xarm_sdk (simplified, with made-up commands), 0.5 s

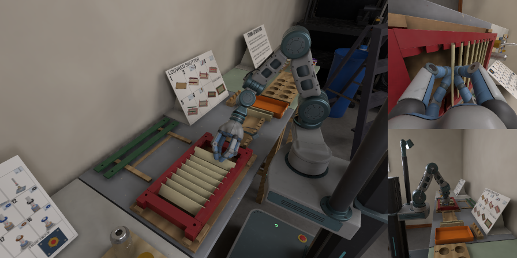R 359 139 55, 2 71 -70, 71 48 51, 6, tips 0 -12 156, 14 0 156, 0 14 156, -12 0 156. Base. Camera 84 774 696, 43 -68 -59, -84 -54 1
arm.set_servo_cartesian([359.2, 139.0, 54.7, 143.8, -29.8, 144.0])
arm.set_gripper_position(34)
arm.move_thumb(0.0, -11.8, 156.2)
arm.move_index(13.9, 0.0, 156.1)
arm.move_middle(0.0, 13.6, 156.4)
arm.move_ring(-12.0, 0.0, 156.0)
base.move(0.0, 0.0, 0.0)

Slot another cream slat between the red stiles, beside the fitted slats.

arm.set_servo_cartesian([360.0, 148.4, 45.3, 143.8, -29.8, 144.0])
arm.set_gripper_position(0)
arm.move_thumb(1.0, 9.3, 142.2)
arm.move_index(-20.2, 1.0, 130.1)
arm.move_middle(2.0, -21.3, 129.5)
arm.move_ring(19.0, 1.0, 133.0)
base.move(0.1, 0.0, 0.0)
